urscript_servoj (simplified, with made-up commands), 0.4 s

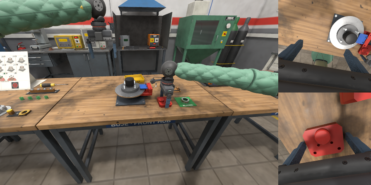R joints 97 55 -91 120 95 -91 -24, 664 -225 21, 0 0 -100, 100 -1 0, 105. L joints 119 36 -94 96 -66 100 -119, 750 123 288, 0 0 -100, 0 -100 0, 110. Torso joints 478. Base. Head -6 31. Camera 152 -11 410, 85 -9 -53, -10 -99 0
right: servoj([1.6871, 0.9547, -1.5908, 2.0935, 1.6559, -1.5950, -0.4235])
right: rq_move(12)
left: servoj([2.0808, 0.6360, -1.6481, 1.6743, -1.1436, 1.7489, -2.0810])
left: rq_move(0)
set_torso([0.478])
set_base([0.000, 0.000, 0.0000])
set_head([-0.1011, 0.5446])

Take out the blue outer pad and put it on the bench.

right: servoj([1.7477, 0.9367, -1.5649, 2.0685, 1.7239, -1.6432, -0.4247])
set_base([0.000, 0.000, 0.0004])
